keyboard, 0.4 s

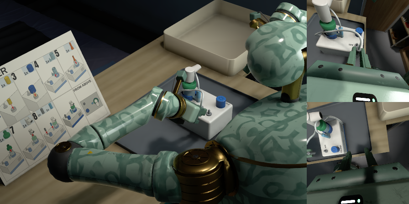R 280 867 1310, -33 90 27, 63 0 78, 40. L 112 924 1169, 57 57 58, 71 0 -70, 13. Base. Camera 1053, -2 61 79, 100 2 0

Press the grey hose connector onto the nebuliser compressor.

L> d21 f2 w24 x13
